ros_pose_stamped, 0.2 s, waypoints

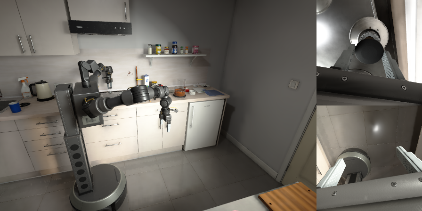R 566 -386 997, 0 0 -100, 0 -100 0, 110. L 305 846 997, 0 0 -100, 61 79 0, 59. Base. Camera 104 -1298 1618, 37 84 -40, 92 -40 1
right_pose: {position: {x: 0.5655, y: -0.3861, z: 0.9967}, orientation: {x: -1.000, y: 0.000, z: 0.001, w: 0.000}}
right_gripper: {position: 0.1100}
left_pose: {position: {x: 0.3048, y: 0.8458, z: 0.9974}, orientation: {x: -0.322, y: -0.947, z: -0.002, w: 0.002}}
left_gripper: {position: 0.0586}
base: {forward: 0.0000, left: 0.0000, turn_left: 0.000}

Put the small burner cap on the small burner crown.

right_pose: {position: {x: 0.5643, y: -0.3868, z: 0.9968}, orientation: {x: -1.000, y: 0.000, z: 0.000, w: 0.000}}
left_pose: {position: {x: 0.3043, y: 0.8460, z: 0.9977}, orientation: {x: -0.322, y: -0.947, z: -0.002, w: 0.002}}
left_gripper: {position: 0.0488}
